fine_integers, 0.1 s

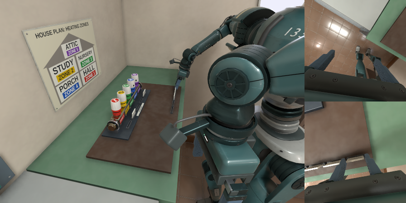R 262 -481 44, 25 -7 -96, -27 -96 0, 52. L 370 270 236, 0 0 -100, 0 -100 0, 110. Base. Camera 488 437 520, -6 -84 -54, -100 7 0
26245,-48067,4406,30485,-4243,4100,5172,36965,26997,23577,-31413,0,2,11000,0,0,0

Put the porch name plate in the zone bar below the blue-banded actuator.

26243,-48064,4430,30484,-4245,4103,1172,36961,26997,23575,-31411,3,5,11000,-3,-5,0
